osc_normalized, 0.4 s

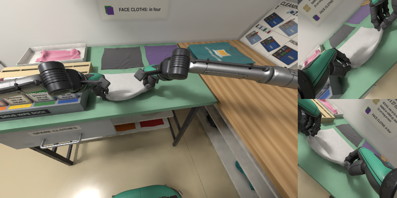R 534 -88 859, 8 8 -99, 96 25 10, 0, tips 16 47 121, 22 59 126, 4 56 124, -12 52 122, -28 54 109. L 531 100 843, 7 -7 -100, -96 26 -9, 0, tips 16 -44 122, 22 -57 125, 5 -55 124, -13 -52 122, -27 -53 109. Base. Head -10 38. Camera 174 -15 1217, 63 -14 -76, -17 -98 4

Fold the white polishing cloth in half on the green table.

[0.000, 0.000, 0.000, 0.000, 0.000, 0.000, 1.00, 0.000, 0.000, 0.000, 0.000, 0.000, 0.000, 0.000, 0.000, 0.000, 0.000, 0.000, 0.000, 0.000, 0.000, 0.000, 0.014, 0.001, 0.075, -0.001, -0.007, 0.000, 1.00, 0.000, 0.000, 0.000, 0.000, 0.000, 0.000, 0.000, 0.000, 0.000, 0.000, 0.000, 0.000, 0.000, 0.000, 0.000, 0.000, 0.000, 0.000, 0.000, 0.000]
